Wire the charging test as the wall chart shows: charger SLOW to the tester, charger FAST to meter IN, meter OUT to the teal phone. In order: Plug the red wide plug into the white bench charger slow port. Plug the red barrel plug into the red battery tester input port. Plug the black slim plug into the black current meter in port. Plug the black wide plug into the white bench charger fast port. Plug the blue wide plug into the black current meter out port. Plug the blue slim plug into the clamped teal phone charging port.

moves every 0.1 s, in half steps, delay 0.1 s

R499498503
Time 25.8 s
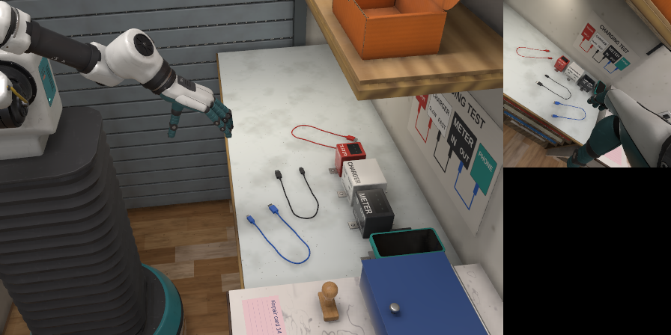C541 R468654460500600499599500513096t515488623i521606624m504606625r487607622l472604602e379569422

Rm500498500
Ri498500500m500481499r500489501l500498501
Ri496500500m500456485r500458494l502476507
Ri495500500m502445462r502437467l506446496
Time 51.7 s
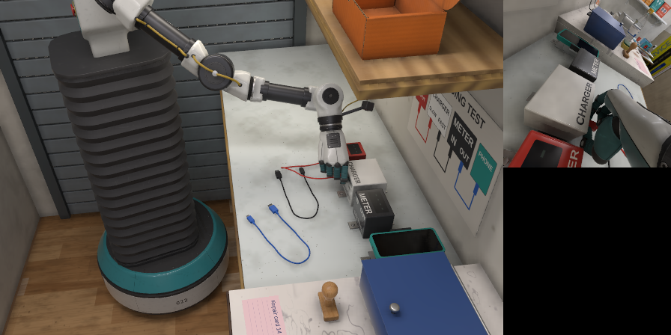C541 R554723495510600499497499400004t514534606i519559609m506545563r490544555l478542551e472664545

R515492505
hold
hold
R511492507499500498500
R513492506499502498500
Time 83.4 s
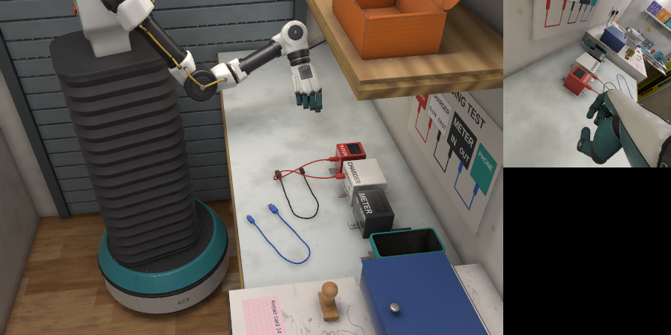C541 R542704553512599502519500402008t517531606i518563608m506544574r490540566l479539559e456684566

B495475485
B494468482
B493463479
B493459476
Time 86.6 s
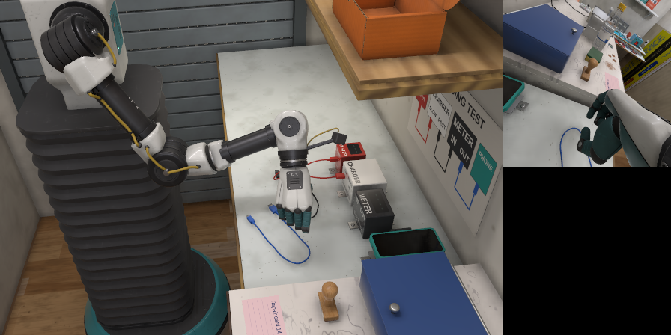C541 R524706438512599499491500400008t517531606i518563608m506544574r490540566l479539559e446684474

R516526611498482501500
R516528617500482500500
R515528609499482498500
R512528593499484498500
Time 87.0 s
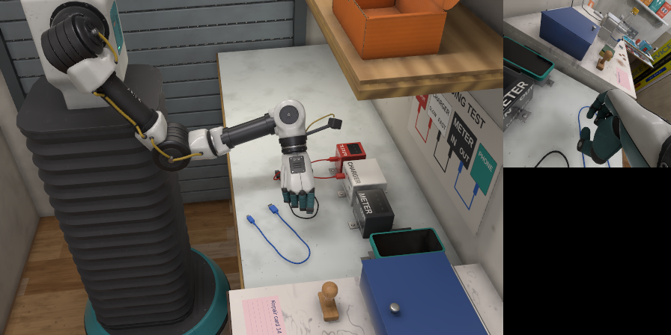C541 R528711459511599500502500400008t517531606i518563608m506544574r490540566l479539559e445686490

R508528563499488498500
R502528535
R500518513
R499506504502500499500
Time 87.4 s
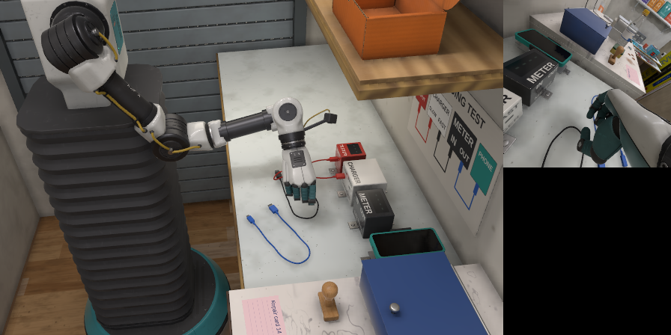C541 R529717470512599500509499400008t517531606i518563608m506544574r490540566l479539559e443686500

hold
hold
hold
R495520498
R495544493500498500500
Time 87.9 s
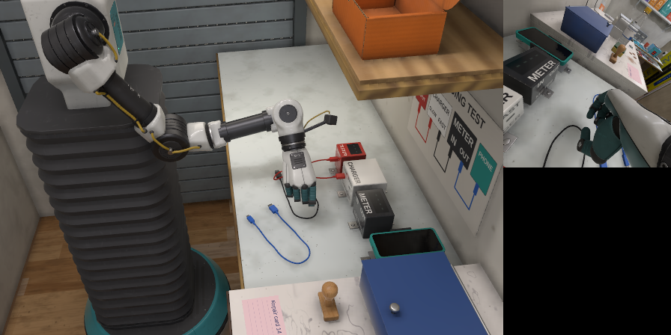C541 R530718470512599501509500400008t517531606i518563608m506544574r490540566l479539559e443686500

R494560494
R497554499
R498542501
R499530503
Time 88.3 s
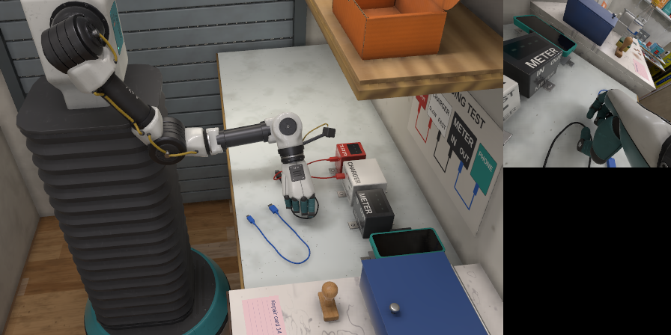C541 R529728469512599501510500400008t517531606i518563608m506544574r490540566l479539559e441687498

R499520503
R499512503
R498506501
hold
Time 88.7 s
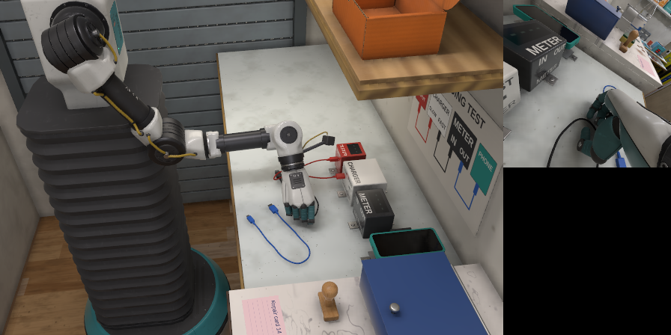C541 R529733469512599501510500400008t517531606i518563608m506544574r490540566l479539559e440688498

hold
hold
Rt500505501i500495500
hold
R499498503t500504500i500495500
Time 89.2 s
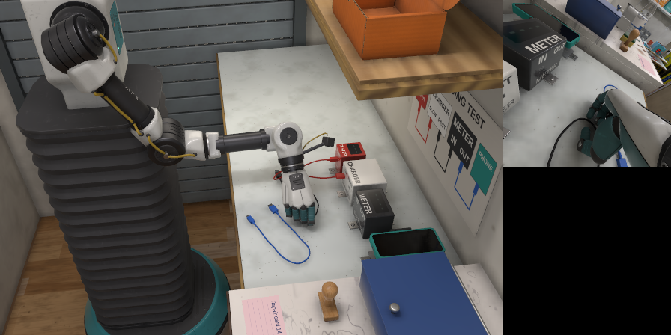C541 R529734469512599501510500400007t517531606i518562608m506544574r490540566l479539559e440688498

Ri501495500
Ri501495500
Rt501497500i501495500
Rt500496500i500495499
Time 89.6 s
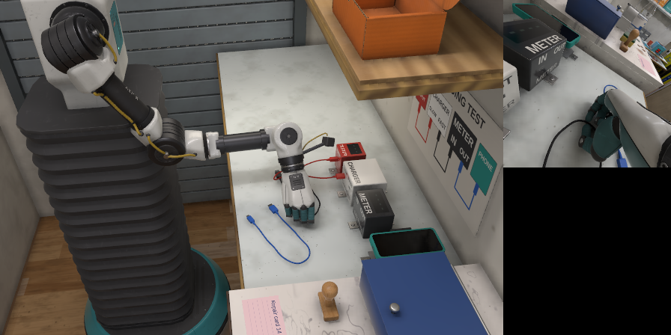C541 R529734469512599501510500400000t517536606i519556608m507544574r490540566l479539559e440688498

Rt500497500i500495499
Ri501495499
Ri501496499
Rt501507498i501495497m500500499r500500499l500500499
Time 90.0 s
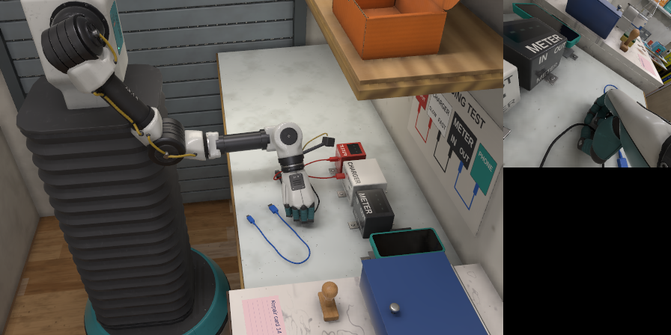C541 R529734469512599501510500400000t517532606i519550607m507544574r490540566l479539559e440688498

Rt502515493i502490492m500500497r500500497l500500497
Rt502520489i503486488
Rt502519489i503485488m500500497r500500497l501500497
Rt502519489m500500497r500500497l501501498
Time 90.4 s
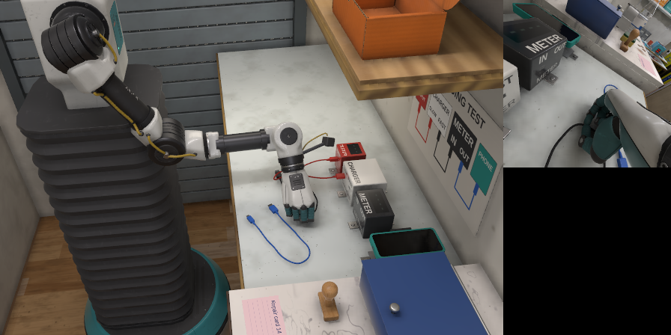C541 R529734469512599501510500400000t518535606i520548606m507544571r490540563l479539557e440688498

Ri504484488m500500497l501501498
Rt502518490i503485489m500500497r500500497l500500498
Rt502514493i503489492m500500497l500500498
R502498487t501510495i502492494m500500497r500501497l500500498
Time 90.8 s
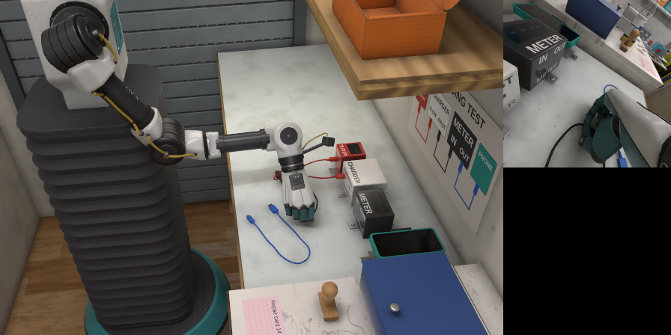C541 R529734469512599501510500400000t518536607i520548607m507544568r490540560l479540554e440688498

R509496461t501512494i502490493m500500497r500501497l500501498
R516496437t502514492i503488491m500500497
R520494429t502515492m500501498r499501499l500501499
R521494429r499501499l500501499
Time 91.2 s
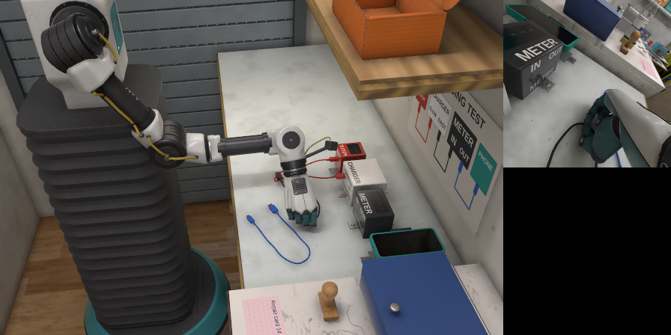C541 R531734463512599501510500400000t517536607i520548607m507544564r490541557l479541552e442687493

R520492431
R520492431t501511495i502491494m500500499r500501499
R518492432r500502499
R515492446
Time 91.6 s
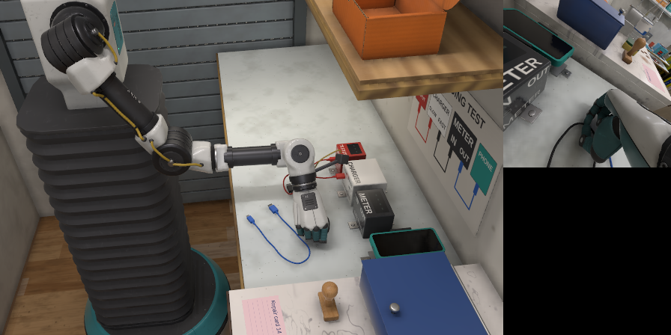C541 R535733449512599502510500400000t517536607i520548608m507545563r490542556l478542551e447685484

R506494470
hold
R497496503
hold
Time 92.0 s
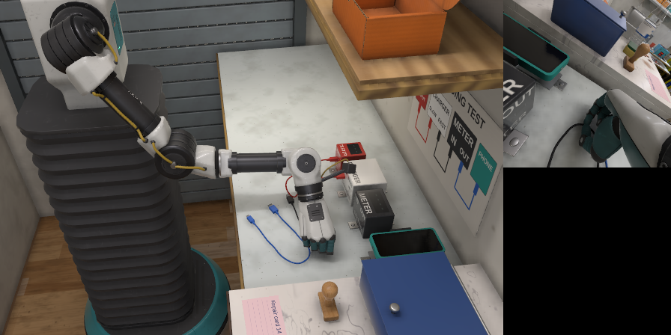C541 R537733441512599502510500400000t517536607i519549608m507545562r490543556l478542551e449683480

hold
Rm500500501
Rt501509494i502493494r500500501l500500501
R499498503t501502498i500503498m500498503r500498504
R499500503t500494499i498515500m500497507r500498507l501498504
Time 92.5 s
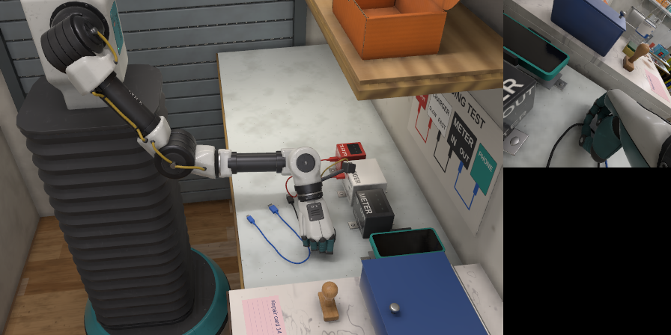C541 R537733441512599501510500400000t517536607i519549608m507545563r490543556l478542551e449683480

R499500503t500490501i498516500m499499510r500498508l501497507
Rt500490502i498515501
Rt500495500i499506500m500501505r500499503
R498494501r500500502l500500502
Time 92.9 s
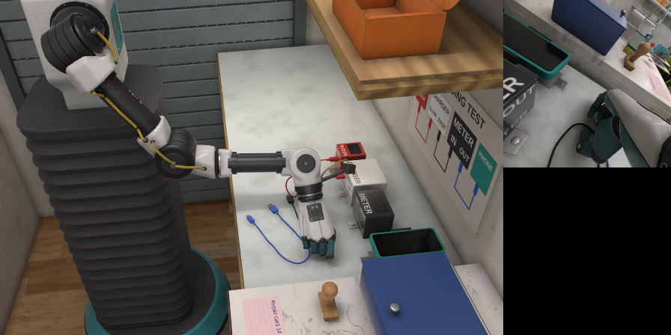C541 R537733441512599501510500400012t517527608i517566608m506543573r490541565l479539558e449683480

R498490501r500500501
R498478505
R497462510500498500500
R497454522501486502500
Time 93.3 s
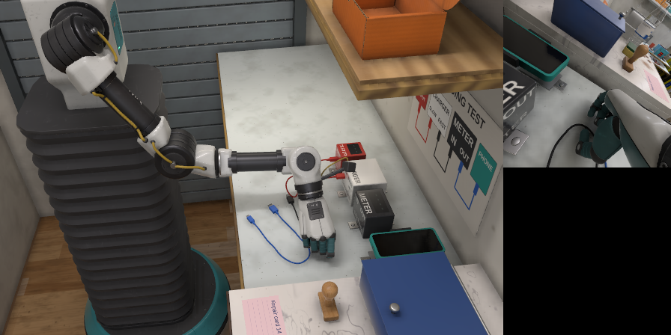C541 R537731442512599501510500400013t517527607i517567608m507543574r490540566l479539559e449683480

R498456537501466504500
R499464558504442505500
R499472575506420506500
R498478585506406504500
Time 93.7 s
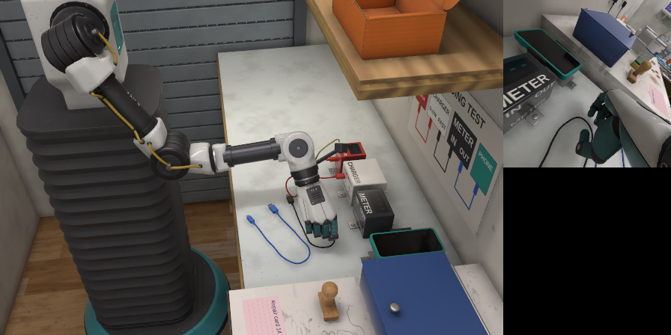C541 R537724450508599506536503407013t517527607i517567608m507543574r490540566l479539559e446685481

R499480592505400502500
R497480592502398499500
R497478594503396497500
R495480593502398495500
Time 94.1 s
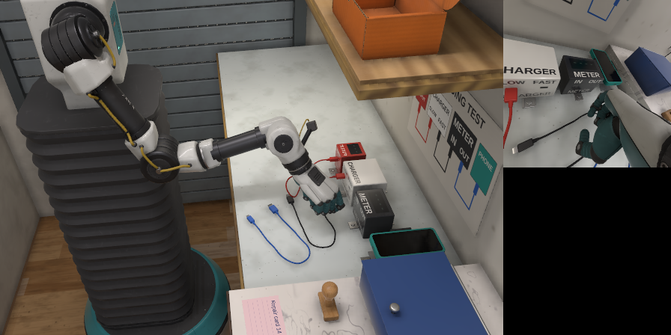C541 R537720467500599511586506449013t517527607i517567608m507543574r490540566l479539559e439689483

R495480589502404493500
R495486576501418491500
R497492556502440493500
R497498535502462495500
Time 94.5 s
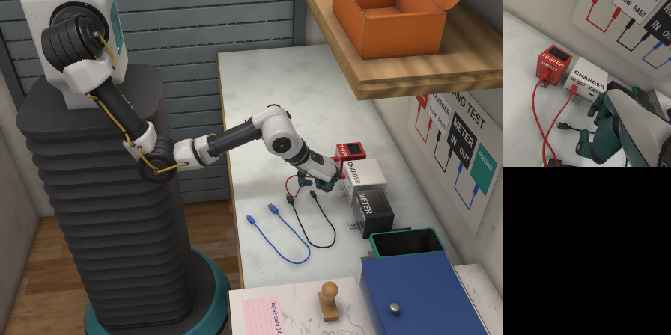C541 R536718483498599511600502506013t517527607i517567608m507543574r490540566l479539559e437690484

hold
R498498505
hold
hold
hold
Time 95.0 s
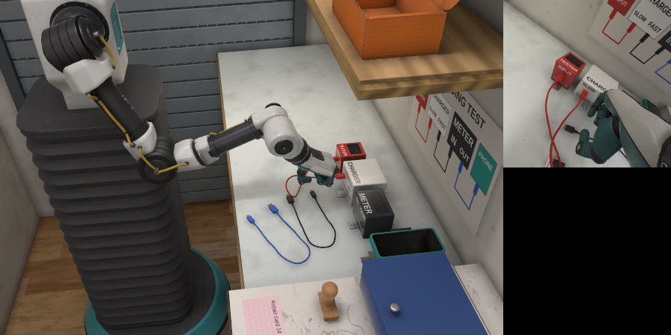C541 R536718486498599512598500517013t517527607i517567608m507543574r490540566l479539559e437690483

R496498506t500501500
R495500510t500503499i500497499m500500499r500500499l500500499
R495514510t500501500i500499500m499500500r500499500l501500500
R498530505
R497542503r500500501l500500501
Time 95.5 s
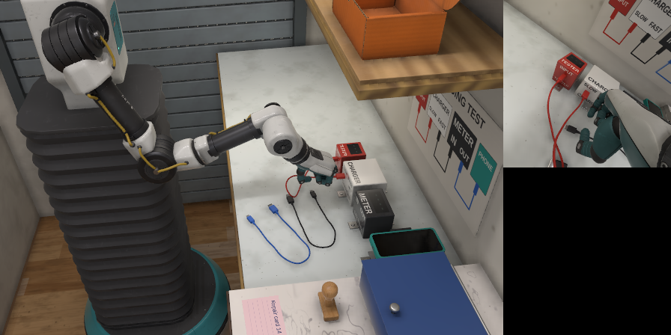C541 R536719487498599512598500517011t517528606i517565607m506543574r490540565l479539559e437690484

R499542503
R499542503
R498540501
R498532501
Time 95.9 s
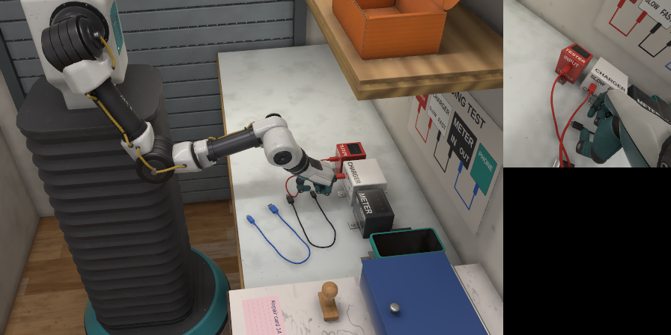C541 R536728487497599512598500517011t517528607i517566608m506543574r490540566l478539560e435691484

R499522503
R499514503
R499510503
hold
